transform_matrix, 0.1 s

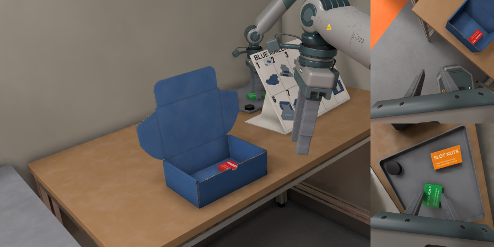R 419 -643 799, -1 0 -100, 22 -98 0, 53. L 396 287 1014, 17 0 -98, 0 -100 0, 50. Base. Camera 532 1077 1402, 11 -92 -38, -99 -8 -10
right matrix: 0.976 0.218 -0.005 0.419 0.218 -0.976 -0.003 -0.643 -0.006 0.002 -1.000 0.799; gripper: 0.053
left matrix: 0.985 0.000 0.173 0.396 0.000 -1.000 0.004 0.287 0.173 -0.004 -0.985 1.014; gripper: 0.050
base: 0.000 0.000 0.000

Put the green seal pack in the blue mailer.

right matrix: 0.976 0.217 -0.006 0.419 0.217 -0.976 0.003 -0.644 -0.005 -0.004 -1.000 0.832; gripper: 0.043
left matrix: 0.985 0.000 0.173 0.396 0.000 -1.000 0.003 0.287 0.173 -0.003 -0.985 1.014
